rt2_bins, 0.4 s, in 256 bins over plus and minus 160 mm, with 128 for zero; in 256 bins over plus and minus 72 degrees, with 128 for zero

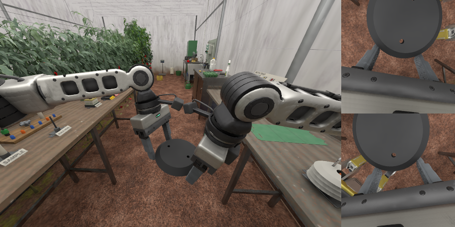R 330 -53 197, 14 22 -97, 86 -51 1, 74. L 391 53 198, -13 -22 -97, -87 49 1, 75. Base. Camera 130 6 459, 88 5 -48, 6 -100 0

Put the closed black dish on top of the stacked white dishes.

0 128 128 128 128 128 128 85 128 128 128 128 128 128 85 141 127 123
